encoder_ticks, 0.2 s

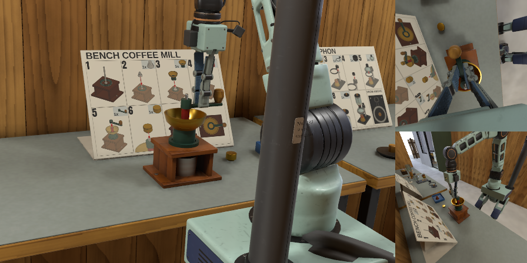R joints -10 22 -26 94 10 67 72, 511 -81 197, -1 0 -100, -100 0 1, 13. Torso joints 247. Base. Camera -557 526 506, 83 -47 -31, -47 -88 7
1929,2296,1754,3116,2162,2810,2870,13,247,0,0,2048

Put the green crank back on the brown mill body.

1929,2296,1754,3116,2162,2810,2870,34,247,0,0,2048
